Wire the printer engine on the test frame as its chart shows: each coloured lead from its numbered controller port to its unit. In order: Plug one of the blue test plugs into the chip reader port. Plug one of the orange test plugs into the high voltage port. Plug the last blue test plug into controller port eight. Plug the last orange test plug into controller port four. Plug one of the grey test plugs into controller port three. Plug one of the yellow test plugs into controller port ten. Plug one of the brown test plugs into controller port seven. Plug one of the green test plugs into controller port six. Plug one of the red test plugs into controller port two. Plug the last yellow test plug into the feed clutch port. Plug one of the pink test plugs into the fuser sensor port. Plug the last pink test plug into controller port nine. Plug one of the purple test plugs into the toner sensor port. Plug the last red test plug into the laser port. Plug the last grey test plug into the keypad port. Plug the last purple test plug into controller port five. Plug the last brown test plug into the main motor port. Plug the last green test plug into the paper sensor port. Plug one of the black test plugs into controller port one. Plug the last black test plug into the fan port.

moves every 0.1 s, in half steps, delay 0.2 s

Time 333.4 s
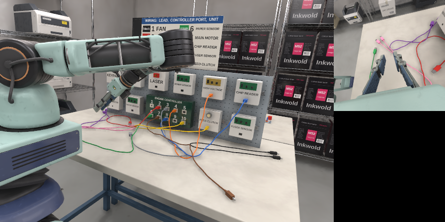C514 R423559493432571521530501595029e505495399

R385520537502464501500
R394532528502474499500
R410546516502488499500
R429552507502496501500e470528547
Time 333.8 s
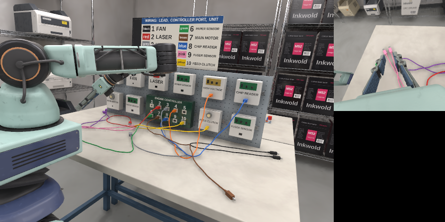C514 R398563501429571501501501600029e494501427

R454542501e485526523
R472528502e490514514
R484516499e496508505
R494508500500502500500
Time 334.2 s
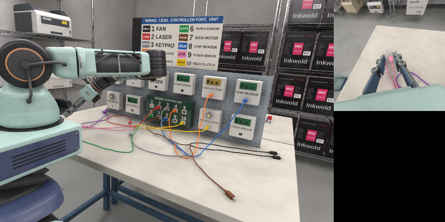C514 R386573502429571499499500600029e489505435

hold
R500502500
hold
hold
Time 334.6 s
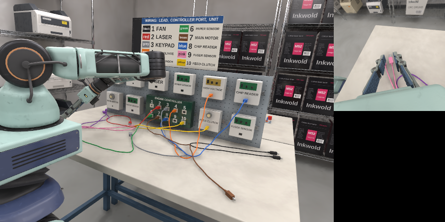C514 R385574502429571500500500600029e489506435

R490506499500500500496
R477516500
R469524499
R471530500
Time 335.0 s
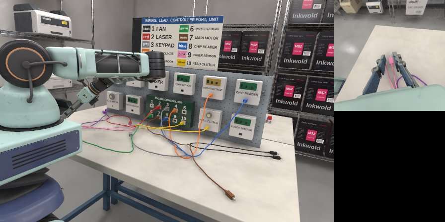C514 R383575501429571500500500600025e488507436

R486536498
R504538501500502500500
R525524499
R540508499
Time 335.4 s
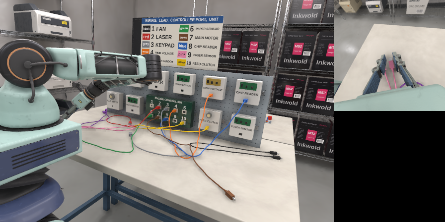C514 R380583501429571500500500600025e486510439

R538500499
R525500501
R504500501
R490500499
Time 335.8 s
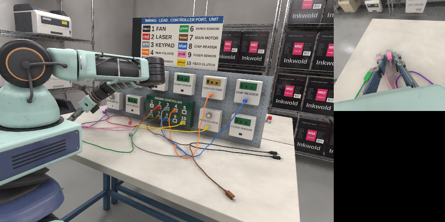C514 R387584501429571500501500600025e489511435

R490500499
R496500501
hold
hold
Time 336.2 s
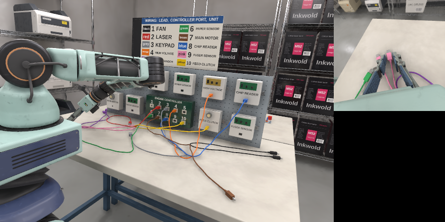C514 R386584501429571500501500600025e488511436

R500500500500500500475
hold
hold
hold
hold
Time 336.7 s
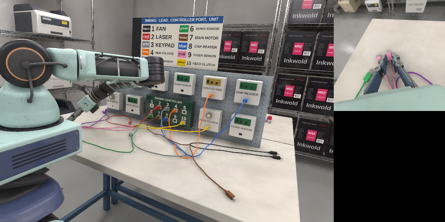C514 R386584501429571500501500600016e488511436

hold
R502498499
R512486495
R524470490e516486480
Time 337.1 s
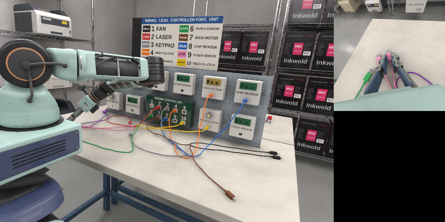C514 R386584501429571500501500600015e488511435

R540448483500502500500e530476461
R559432477500506500500
R573430471500514500500
R583438466499522502500
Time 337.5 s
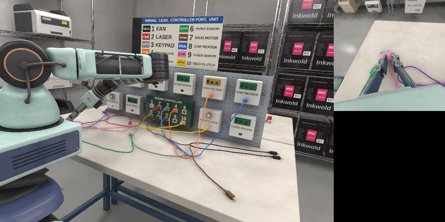C514 R394573498430571503503500600015e494504427

R592454462499526502500e544468390
R599470460498532501500e540474376
R601486461498534501500e530480375
R603498461500534500500e519486376
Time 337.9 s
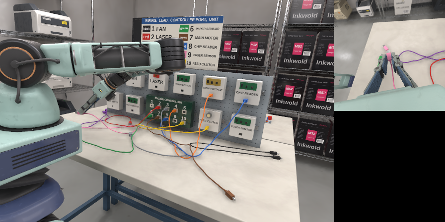C514 R415563490431571517524500597015e504495402

R605504460500534500500
R605504460499534502500
R605504460498534499500
R606504458498534499500
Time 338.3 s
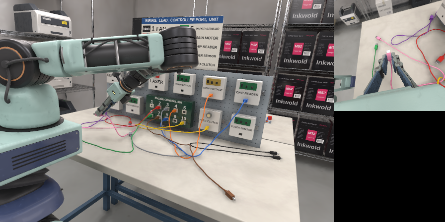C514 R438563481438570535549500587015e507493375

R605506460500534500500e480498396
R607506460500534500500e476502403
R608504458500534500500e471494414
R606504458500536500500e467492420
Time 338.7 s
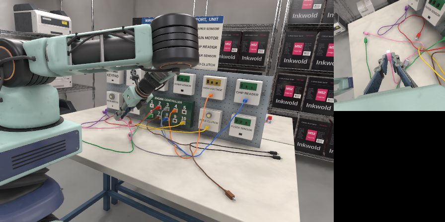C514 R461564472449570550570500571015e503492352

R606504458498536499500e468494432
R608504458498536499500e468496439
R607504460500534500500
R605504460500534500500
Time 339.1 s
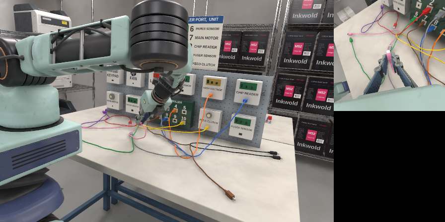C514 R485564462464570562587500549015e496491336

R608504458501536498500
R606504458501536498500
R608504458500536500500
R607504460500536500500e483496478
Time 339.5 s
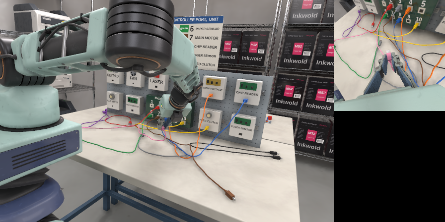C514 R509565453482570570597500525015e490490327

R606506458498536499500
R607504456500536500500
R608504457501536498500
R608504457501536498500
